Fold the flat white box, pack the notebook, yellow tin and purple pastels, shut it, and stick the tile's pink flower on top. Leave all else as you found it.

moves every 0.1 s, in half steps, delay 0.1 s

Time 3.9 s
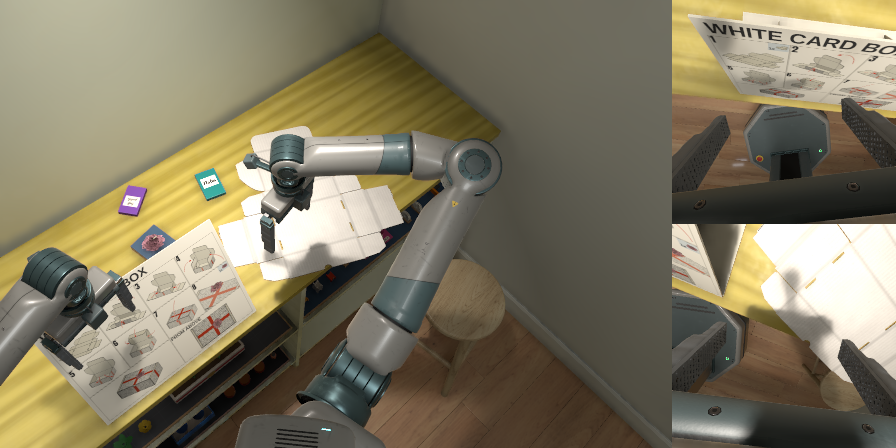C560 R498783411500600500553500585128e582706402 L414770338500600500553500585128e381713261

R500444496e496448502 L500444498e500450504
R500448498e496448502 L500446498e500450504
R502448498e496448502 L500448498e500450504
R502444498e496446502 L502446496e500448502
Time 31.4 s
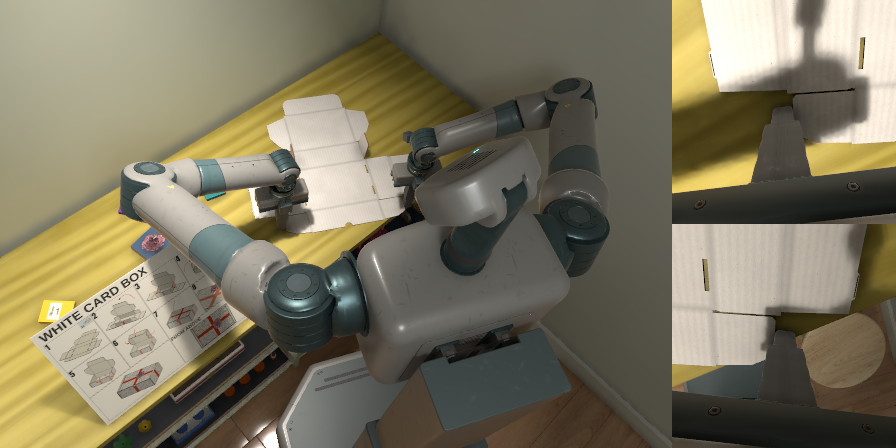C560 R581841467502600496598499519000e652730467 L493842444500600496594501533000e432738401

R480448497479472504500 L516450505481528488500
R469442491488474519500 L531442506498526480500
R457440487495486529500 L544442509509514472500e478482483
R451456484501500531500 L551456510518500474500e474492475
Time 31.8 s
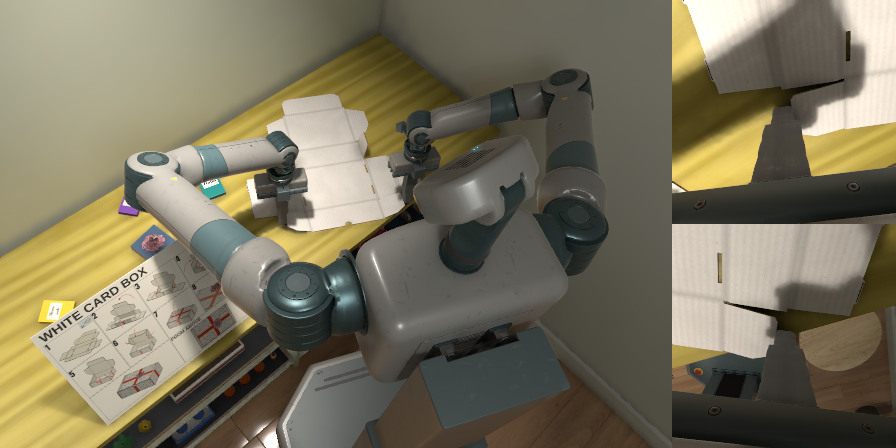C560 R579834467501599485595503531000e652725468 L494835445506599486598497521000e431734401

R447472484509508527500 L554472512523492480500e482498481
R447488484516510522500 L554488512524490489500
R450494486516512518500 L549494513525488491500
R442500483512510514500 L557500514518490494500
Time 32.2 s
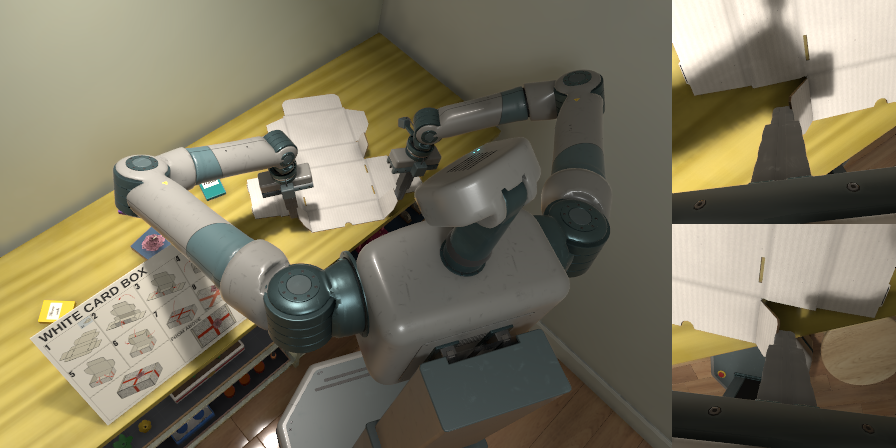C560 R570830465486599490595516528000e656725467 L503830447516599498596484524000e429734399

R433510478506506512500 L567512515511494493500
R429524477 L572524516
R436536481e436532511 L564536515
R451544485 L551544512
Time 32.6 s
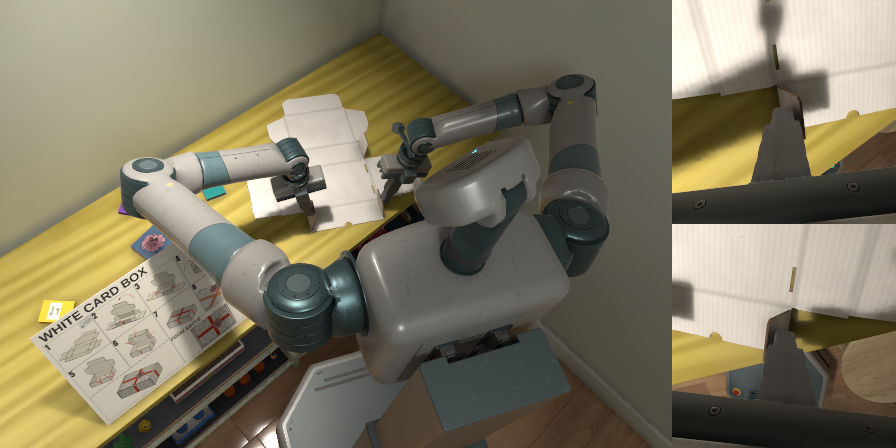C560 R560832462480598495595521525000e649731468 L513832450519598505594480526000e434739402

R463546489500500500500 L537546508
R479540491 L522540504
R489528494 L511528499
R495508496 L506510499
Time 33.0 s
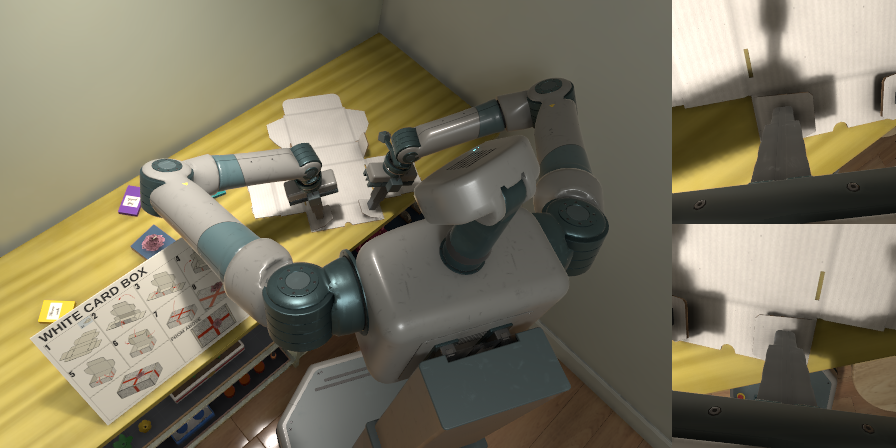C560 R554839461480598494595521525000e643735468 L519840451520598505594480526000e439744405

R501490498 L500490497
R514458501501500496500 L485458493499500504500e489468507
R535428507504500488500 L464428487497500510500e479444507
R570422517506500479500 L430422478494500521500e471426505
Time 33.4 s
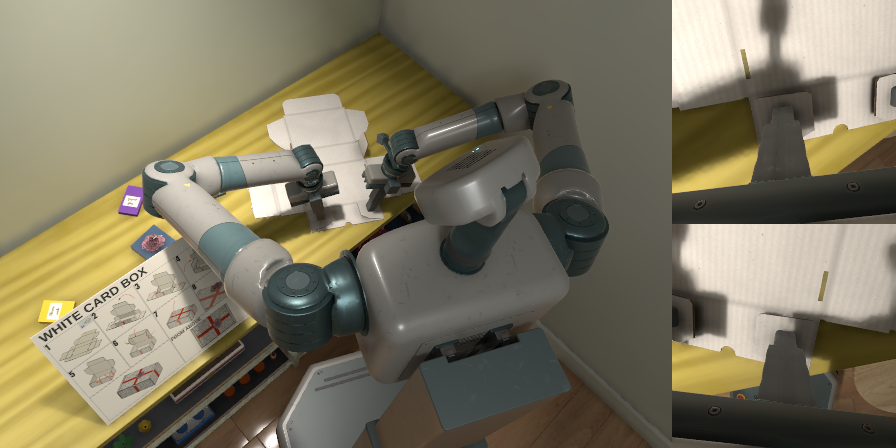C560 R555837461481598495595520525000e644732469 L518838451518598505595481526000e438740405

R592436522507500472500 L410438472492500527500
R578464518504500478500 L423464475493500522500
R545482510 L456482485
hold
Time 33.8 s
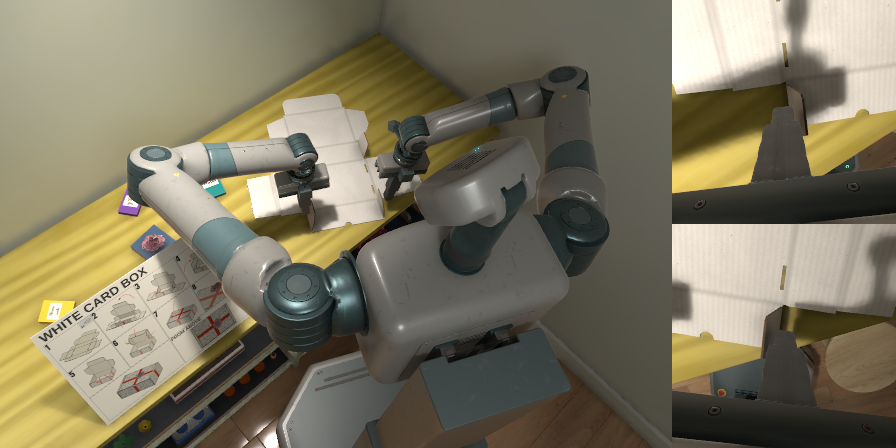C560 R567827464493600498596507526000e649724469 L506828447506600502596494527000e433731404

hold
hold
R500498497501500498500
hold
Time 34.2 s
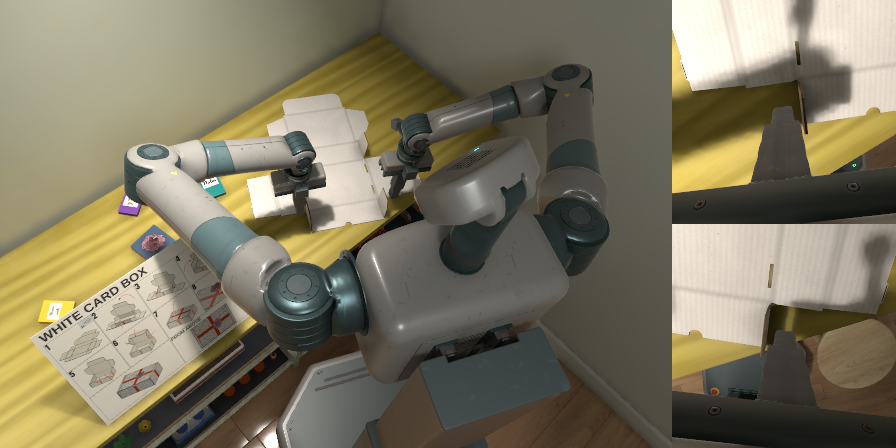C560 R568827465494600498596506526000e649723469 L505828447505600501596495527000e433731404

hold
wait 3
R501500498 L498500499
hold
hold
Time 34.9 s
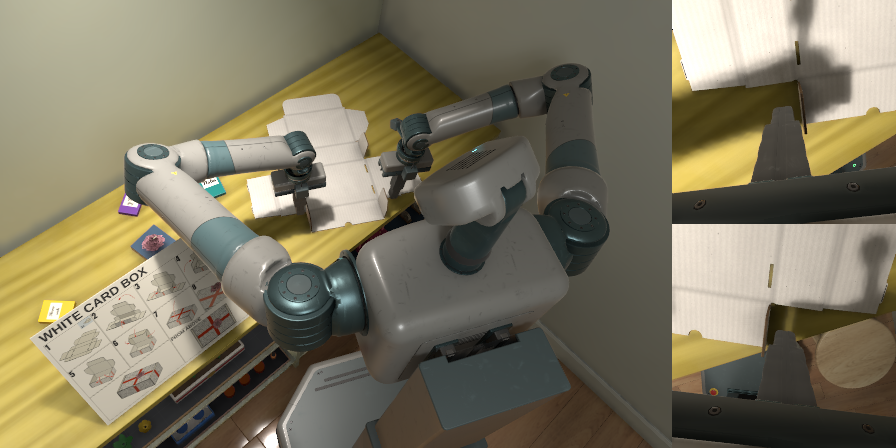C560 R568827464495600499597505526000e649724469 L505828447505600501596495526000e433731404

hold
R501498498502490501500 L490498523500500503500
R503498500503480500500 L480500545
R506500502506466499500e495488503 L471500569499500504500
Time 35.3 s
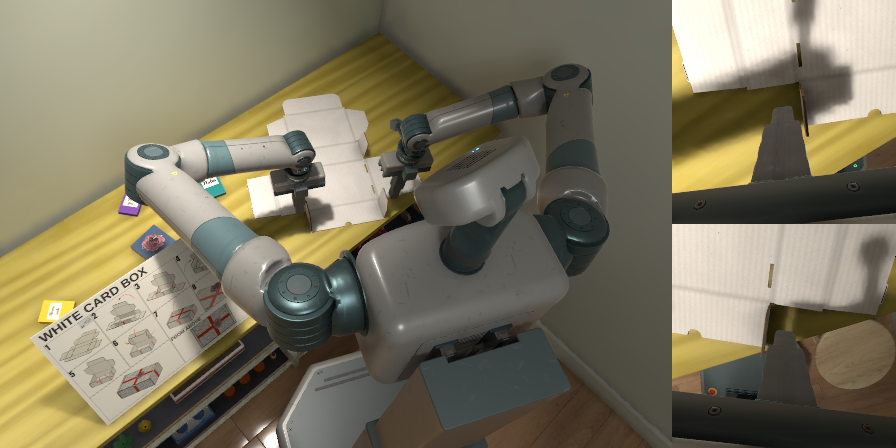C560 R569827464495600499595505530000e649723469 L503828450504600501596496526000e434731405

R506500505507458501500 L467502578499500504500
R506500505509454502500 L472502585501500506500
R506500502510452500500 L482504585501500506540
R506500502510452500500 L508506577501500506540
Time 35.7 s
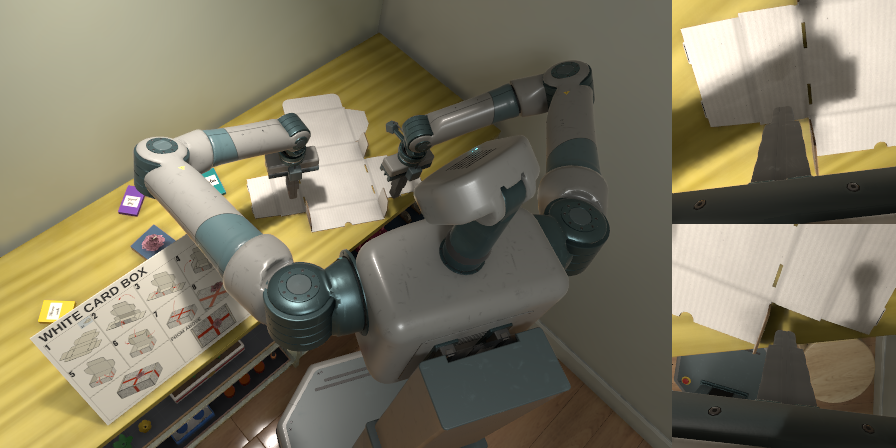C560 R570827466495600502585503552000e649721470 L498829464502600500596498527018e439731410

R506500502510450500500 L532510569501500506540e569510549
R508500503510450500500 L560514553500500503540e576516549
R508500503510450500500 L574518538502500501540e577516548
R508500503510452500500e500482503 L575532524502500501540
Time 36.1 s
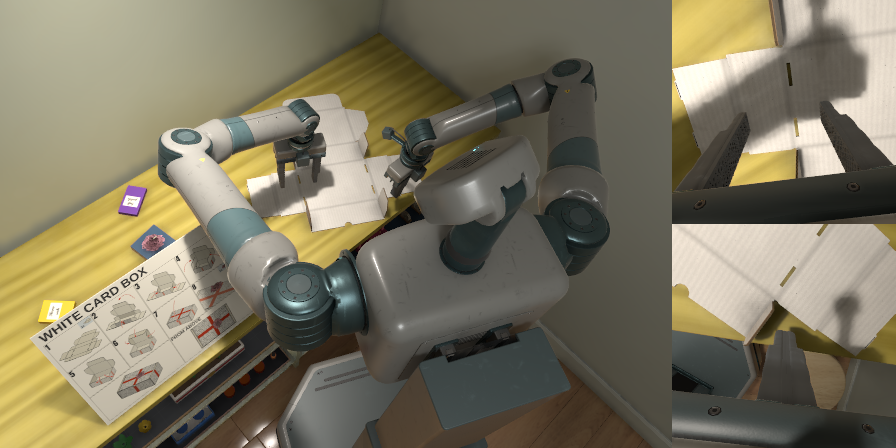C560 R571828466493600506567500574000e649720470 L506831474500600499596500526098e450733417

R506500502509452502500 L563544517503500500530
R503500502509452502500 L542548508
R503500502510450500540 L520546503
R503500502510450500540 L506546499
